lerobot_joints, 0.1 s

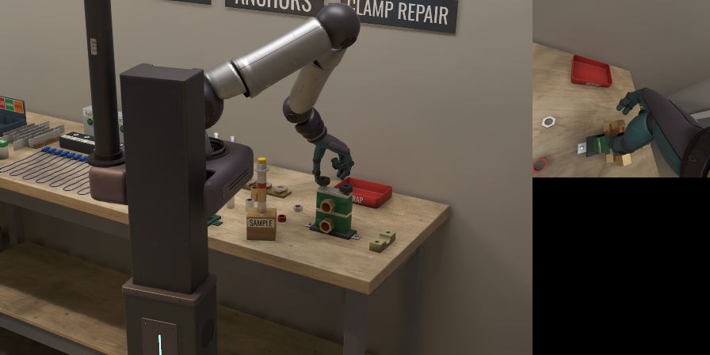R joints 53 65 46 109 57 -51 -61, 531 -175 145, 0 1 -100, 70 -72 -1, 52, tips 18 10 125, 24 77 125, 6 77 125, -10 40 66, -22 39 60. Torso joints 844. Base. Camera -1503 -716 969, 88 31 -37, 34 -94 0
{"j1.pos": 53.0, "j2.pos": 64.8, "j3.pos": 46.2, "j4.pos": 108.6, "j5.pos": 57.2, "j6.pos": -50.7, "j7.pos": -60.8, "grip.pos": 55, "thumb_x.pos": 18.5, "thumb_y.pos": 9.8, "thumb_z.pos": 124.8, "index_x.pos": 24.3, "index_y.pos": 77.3, "index_z.pos": 125.4, "middle_x.pos": 6.3, "middle_y.pos": 77.3, "middle_z.pos": 125.3, "ring_x.pos": -10.2, "ring_y.pos": 40.2, "ring_z.pos": 65.9, "little_x.pos": -21.6, "little_y.pos": 39.2, "little_z.pos": 59.7, "t1.pos": 844.0, "forward.pos": 0.0, "left.pos": 0.0, "turn_left.pos": 0.0}

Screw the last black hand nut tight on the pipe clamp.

{"j1.pos": 55.4, "j2.pos": 64.6, "j3.pos": 45.3, "j4.pos": 107.4, "j5.pos": 56.5, "j6.pos": -48.1, "j7.pos": -62.8, "grip.pos": 44, "thumb_x.pos": 14.5, "thumb_y.pos": 20.8, "thumb_z.pos": 123.8, "index_x.pos": 24.4, "index_y.pos": 78.2, "index_z.pos": 125.8, "middle_x.pos": 6.3, "middle_y.pos": 78.1, "middle_z.pos": 125.6, "ring_x.pos": -10.2, "ring_y.pos": 40.1, "ring_z.pos": 65.9, "little_x.pos": -21.4, "little_y.pos": 39.2, "little_z.pos": 59.8, "t1.pos": 843.6, "forward.pos": 0.2, "left.pos": -0.2, "turn_left.pos": 0.0}
